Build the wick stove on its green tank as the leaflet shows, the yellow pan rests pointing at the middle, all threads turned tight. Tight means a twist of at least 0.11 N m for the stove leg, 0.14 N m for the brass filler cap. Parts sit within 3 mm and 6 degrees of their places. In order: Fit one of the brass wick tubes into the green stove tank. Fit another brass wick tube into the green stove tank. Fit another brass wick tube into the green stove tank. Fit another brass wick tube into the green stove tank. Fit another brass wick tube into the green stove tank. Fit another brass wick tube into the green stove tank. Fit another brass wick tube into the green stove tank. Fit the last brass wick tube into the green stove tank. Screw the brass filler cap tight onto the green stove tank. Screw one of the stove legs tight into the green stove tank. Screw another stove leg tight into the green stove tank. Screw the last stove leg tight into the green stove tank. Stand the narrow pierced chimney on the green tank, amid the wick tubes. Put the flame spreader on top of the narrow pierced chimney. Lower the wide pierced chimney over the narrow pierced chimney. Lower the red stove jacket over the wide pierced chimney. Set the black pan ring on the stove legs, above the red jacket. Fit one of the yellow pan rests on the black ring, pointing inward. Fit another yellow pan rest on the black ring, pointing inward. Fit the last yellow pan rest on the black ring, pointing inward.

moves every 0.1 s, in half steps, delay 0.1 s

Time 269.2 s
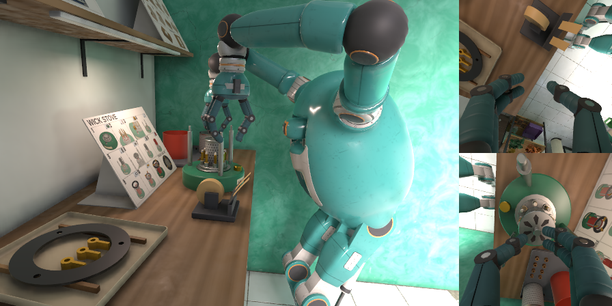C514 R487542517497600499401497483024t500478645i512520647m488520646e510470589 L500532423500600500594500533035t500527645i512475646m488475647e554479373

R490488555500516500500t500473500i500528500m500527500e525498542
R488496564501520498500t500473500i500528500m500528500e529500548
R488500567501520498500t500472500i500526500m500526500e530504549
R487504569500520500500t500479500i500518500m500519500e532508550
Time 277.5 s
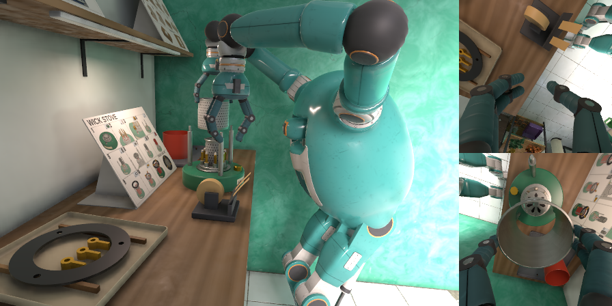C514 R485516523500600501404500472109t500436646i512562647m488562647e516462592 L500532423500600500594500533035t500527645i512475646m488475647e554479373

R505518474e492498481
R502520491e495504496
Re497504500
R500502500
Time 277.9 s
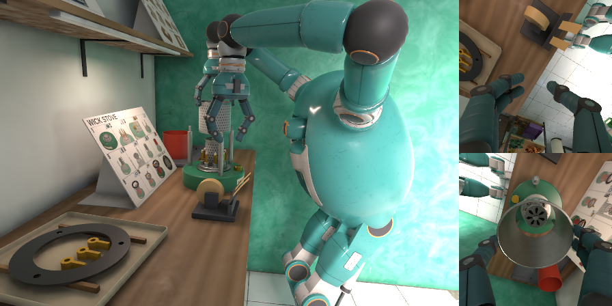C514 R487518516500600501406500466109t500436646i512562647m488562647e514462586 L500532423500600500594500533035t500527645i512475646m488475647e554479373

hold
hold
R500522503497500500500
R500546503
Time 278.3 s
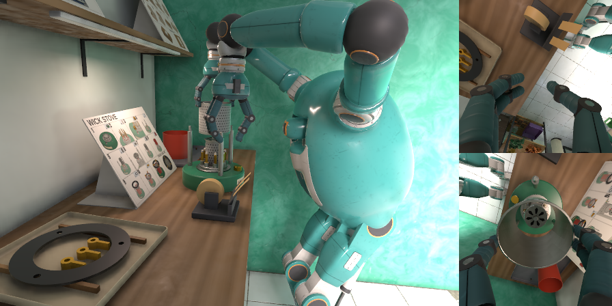C514 R487521516500600500406500466109t500436646i512562647m488562647e513463587 L500532423500600500594500533035t500527645i512475646m488475647e554478373

R499564502
R498576499e486522499
R501580498
R501576498
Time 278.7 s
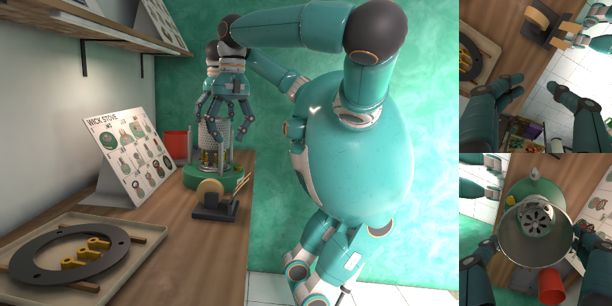C514 R486535516500600500406500466109t500436646i512562647m488562647e511467588 L500532423500600500594500533035t500527645i512475646m488475647e554479373

R500562500
R500546500
R500524500
hold
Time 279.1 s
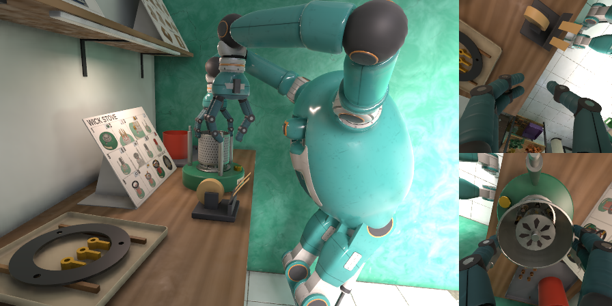C514 R487548516500600500406500466109t500436646i512562647m488562647e507473587 L500532423500600500594500533035t500527645i512475646m488475647e554479373

hold
hold
R500502500
R500506500502500501500
R500510500
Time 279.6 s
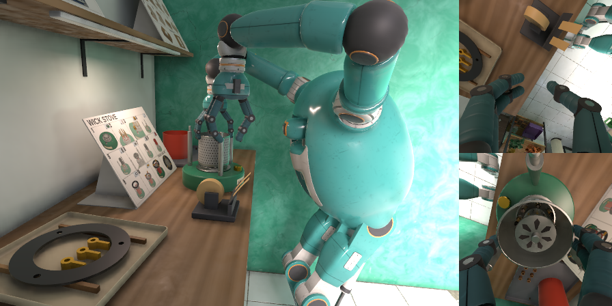C514 R487548516500600499406499466109t500436646i512562647m488562647e507473587 L500532423500600500594500533035t500527645i512475646m488475647e554479373

R500512500
R502512501
R500510500
R500506500
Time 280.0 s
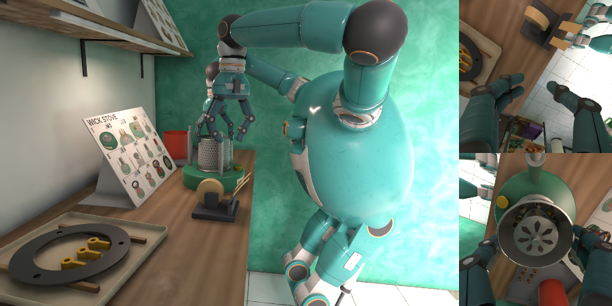C514 R487551516499600500406499466109t500436646i512562647m488562647e507474587 L500532423500600500594500533035t500527645i512475646m488475647e554479373

R500502500
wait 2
R500500500t500514502i500487502m500488502
Rt500499499i500502500m500502500
Rt500480492i500520494m500520494
Rt500470486i500530489m500530489
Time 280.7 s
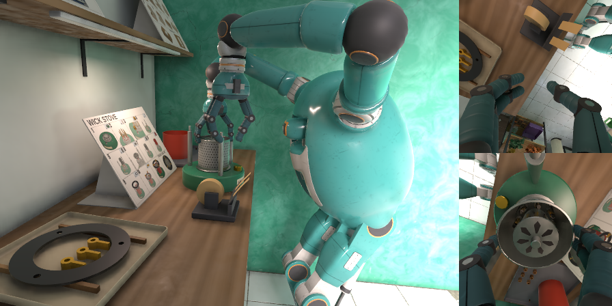C514 R487551516499600500406499466117t500432645i512566646m488566646e506475587 L500532423500600500594500533035t500527645i512475646m488475647e554479373

Rt500468482i500533485m500533485
Rt500479486i500524486m500524486
Ri500514490m500514490
Rt500495496
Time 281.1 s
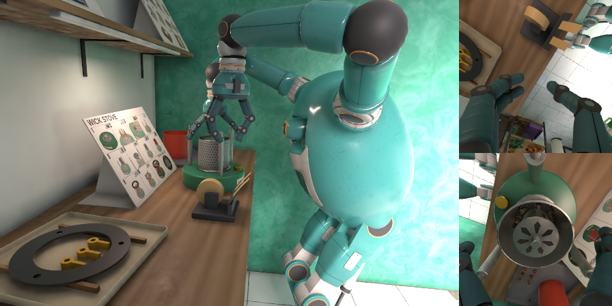C514 R487551516499600500406499466126t500401628i512598632m488598632e506474587 L500532423500600500594500533035t500527645i512475646m488475647e554479373

Rt500498498
R500494500m500501499
R500480500e505488496
R499464502t500508508i500490506m500490506e511478499
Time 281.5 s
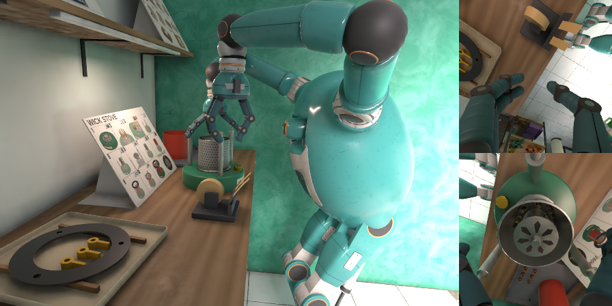C514 R487549516499600500406499466126t500398626i512602629m488602628e507473587 L500532423500600500594500533035t500527645i512475646m488475647e554479373

R496450505501504498500t500512510i500487508m500487508
R488446521501512498500t500512510i500487508m500487508
R473450545500524500500t500504503i500498501m500498501
R460466565500532500500t500511506i500493504m500493504
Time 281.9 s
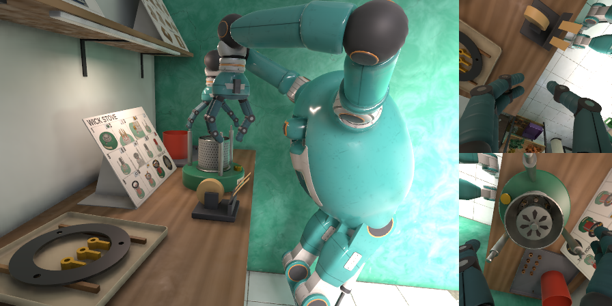C514 R483538521500600500403500475126t500409636i512590636m488590636e511469591 L500532423500600500594500533035t500527645i512475646m488475647e554479373

R453488577500536500500t500502501i500498501m500498501
R450506580500536500500t500510506i500491505m500491505e518512542
R449516582500536500500t500499500i500499501m500499501e519512540
R450520580500536500500t500503502i500497502m500497502e514516534
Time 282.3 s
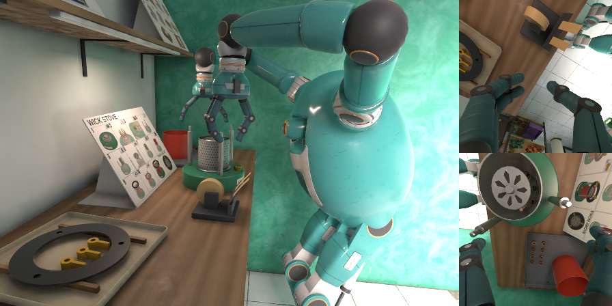C514 R472538539500600500400500503126t500417640i512584639m488584639e515472600 L500532423500600500594500533035t500527645i512475646m488475647e554478373

R453522580500534500500t500512505i500490505m500490505e511518529
R452520582502534501500t500501500i500500501m500500501e512516527
R452520582502536501500t500494498i500503499m500503499e508516522
R453520583502536501500t500490496e505520519
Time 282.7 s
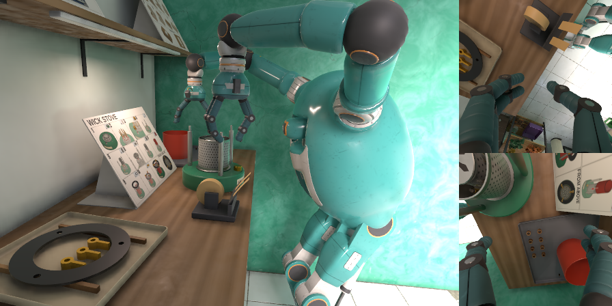C514 R462542554500600500403500526126t500421642i512581642m488581642e517475605 L500532423500600500594500533035t500527645i512475646m488475647e554478373

R453518583500534500500e505518516
R455516584500536500500e503516512
R455512584502536501500t500500499e501514508
R458516584502536501500e496516505
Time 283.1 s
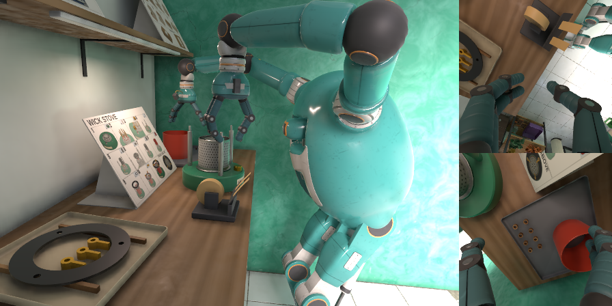C514 R452546573500600500414501552126t500413638i512585640m488586640e518479609 L500532423500600500594500533035t500527645i512475646m488475647e554479373

R456512585502536501500e492518501
R456512585502534501500e488518496
R459514585502534501500e483520489
R460518583502534501500e477524484
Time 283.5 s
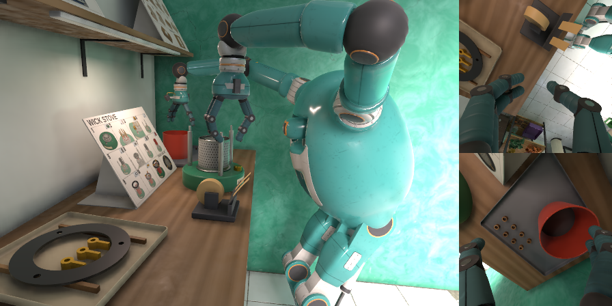C514 R441549594500600500434500575126t500413638i512585640m488586640e515484608 L500532423500600500594500533035t500527645i512475646m488475647e554478373

R464522579500532500500
R469526562500526500500
R480530542502514501500
R489524524502506501500
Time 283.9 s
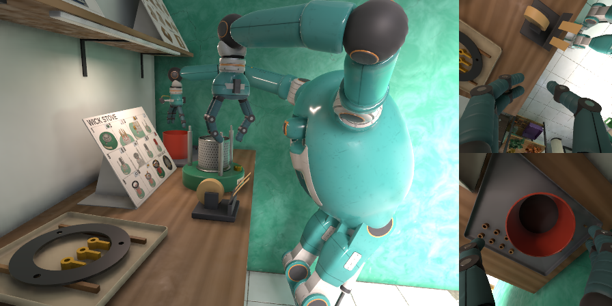C514 R435554608501600499449501586126t500413638i512585640m488586640e510490604 L500532423500600500594500533035t500527645i512475646m488475647e554478373

R495512509
hold
hold
hold
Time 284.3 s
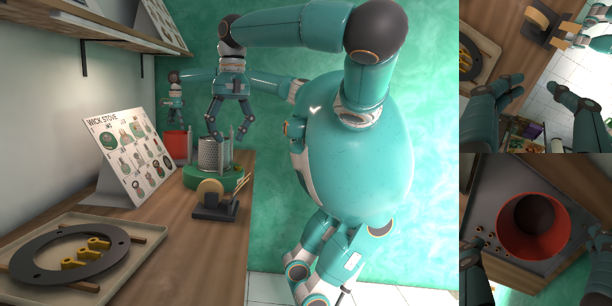C514 R434557609501600500450500587126t500413638i512585640m488586640e508493603 L500532423500600500594500533035t500527645i512475646m488475647e554478373

R504514498
R508530493500500503500
R506538495
R503534500500500500500
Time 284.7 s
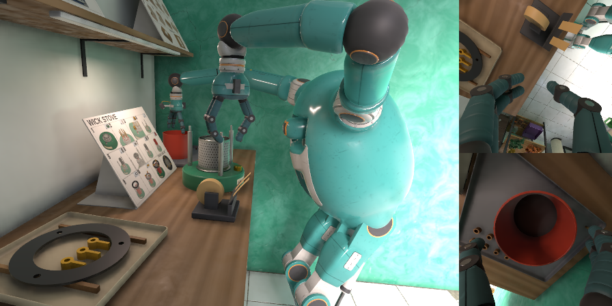C514 R435562609499600500450500587126t500413638i512585640m488586640e510494606 L500532423500600500594500533035t500527645i512475646m488475647e554478373

R500520500
R498506499
hold
Rt500503503i500495504m500495504
hold
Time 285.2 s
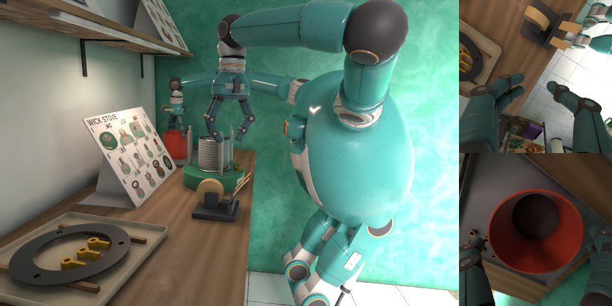C514 R435565609500600500450500587126t500413638i512585640m488586640e509495606 L500532423500600500594500533035t500527645i512475646m488475647e554478373

Rt500505503i500494504m500494504
Rt500507504i500492504m500492504
Ri500491503m500492503
Rm500493502
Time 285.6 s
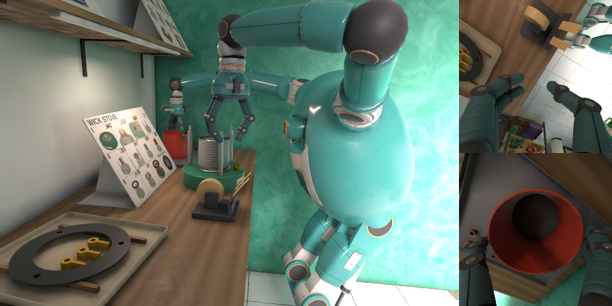C514 R435565609500600500450500587126t500419642i512578645m488578644e509495606 L500532423500600500594500533035t500527645i512475646m488475647e554478373

Ri500499500m500499500
Rt500507503i500496502m500496502
Rt500517505i500489504m500489504
Rt500523507i500482506m500481506
R499494502
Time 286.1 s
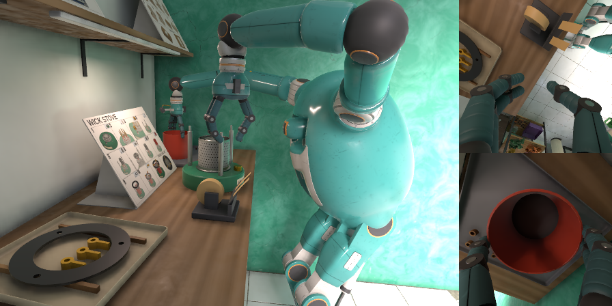C514 R435565608500600500450500587126t500422644i512575646m488575645e509495606 L500532423500600500594500533035t500527645i512475646m488475647e554478373

R499482502t500528508i500476506m500476506
R505466494500498500500i500477505
R516454482500492500500
R533446465500484500500m500478505e534454524
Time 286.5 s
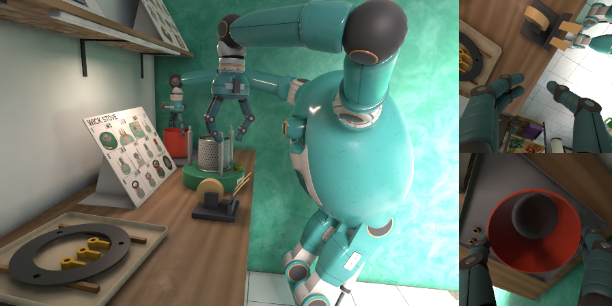C514 R436558607500600500448500585126t500422644i512573646m488574646e511491607 L499532423500600500594500533035t500527645i512475646m488475647e554478373

R548444448500474500500e544448532
R559442437500466500500e548454533
R563444432498464499500e545462527
R561444428498464499500e536466518
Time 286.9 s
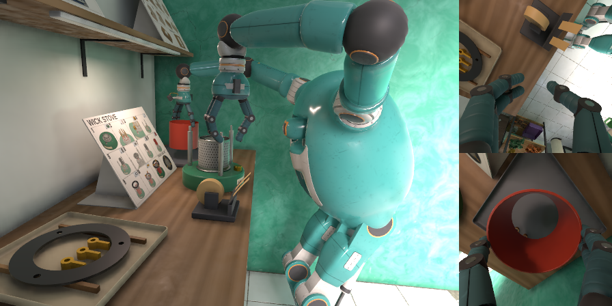C514 R447547596499600501432499573126t500422644i512573646m488573646e519483613 L500532423500600500594500533035t500527645i512475646m488475647e554478373

R562448424500462497500e530474513
R559442421498462499500e523472506
R556444422498462499500
R550446420500464497500
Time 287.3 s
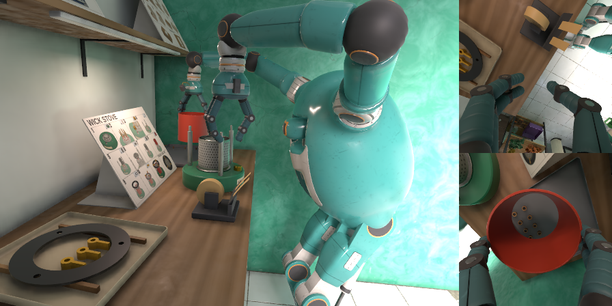C514 R462534577499600500412499547126t500422644i512573646m488573646e527475616 L500532423500600500594500533035t500527645i512475646m488475647e554479373

R545444416500464497500
R543446412498462499500
R539446411498462499500e489468469
R537446410500464500500
